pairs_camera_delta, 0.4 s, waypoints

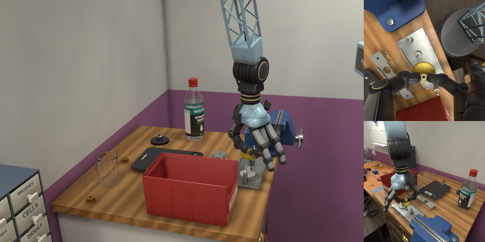R 217 103 1267, 5 93 37, 66 25 -71, 10, tips 0 -19 158, 30 106 171, 0 14 160, -30 106 170. Camera 643, -5 -93 -36

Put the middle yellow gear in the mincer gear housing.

position x=+1 y=+17 z=+1 rotation rx=+0.1 ry=+0.0 rz=+0.0 grip=-10 thumb thumb_x=+0 thumb_y=+3 thumb_z=-1 index index_x=+0 index_y=+0 index_z=+0 middle middle_x=+0 middle_y=-5 middle_z=-2 ring ring_x=+0 ring_y=+1 ring_z=+0
